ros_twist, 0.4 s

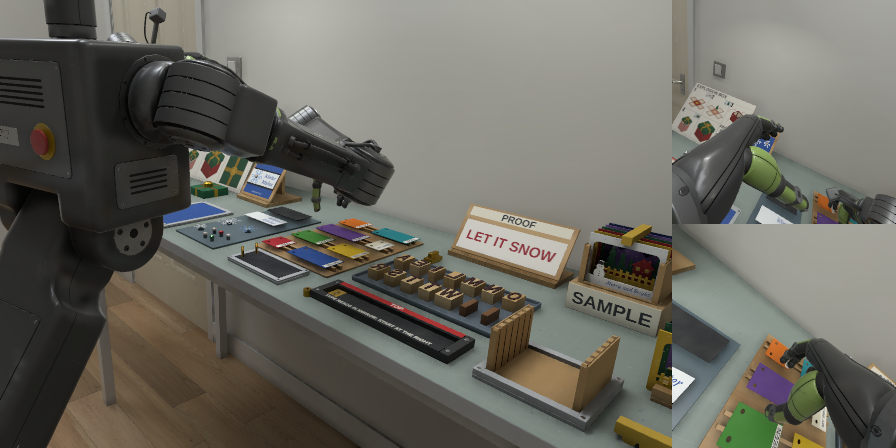R 593 -91 902, -2 1 -100, 96 -26 -3, 67, tips 15 6 124, 24 88 125, 6 89 125, -10 40 66, -22 40 59. L 495 152 1175, 51 -69 -51, -86 -43 -26, 96, tips 15 12 123, 21 -106 124, 4 -106 125, -13 -107 122, -28 -104 102. Base. Camera -461 -714 1229, 83 48 -30, 51 -86 4

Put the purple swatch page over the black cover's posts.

right_twist: {linear: {x: 0.017, y: 0.011, z: -0.078}, angular: {x: -0.05, y: -0.06, z: 0.01}}
right_gripper: {position: 0.067}
right_thumb: {thumb_x: 0.000, thumb_y: 0.000, thumb_z: 0.000}
right_index: {index_x: 0.000, index_y: 0.000, index_z: 0.000}
right_middle: {middle_x: 0.000, middle_y: 0.000, middle_z: 0.000}
right_ring: {ring_x: 0.000, ring_y: 0.000, ring_z: 0.000}
right_little: {little_x: 0.000, little_y: 0.000, little_z: 0.000}
left_twist: {linear: {x: -0.001, y: -0.001, z: 0.001}, angular: {x: 0.00, y: 0.00, z: 0.00}}
left_gripper: {position: 0.096}
left_thumb: {thumb_x: 0.000, thumb_y: 0.000, thumb_z: 0.000}
left_index: {index_x: 0.000, index_y: 0.000, index_z: 0.000}
left_middle: {middle_x: 0.000, middle_y: 0.000, middle_z: 0.000}
left_ring: {ring_x: 0.000, ring_y: 0.000, ring_z: 0.000}
left_little: {little_x: 0.000, little_y: 0.000, little_z: 0.000}
cmd_vel: {linear: {x: 0.000, y: 0.000}, angular: {z: 0.000}}
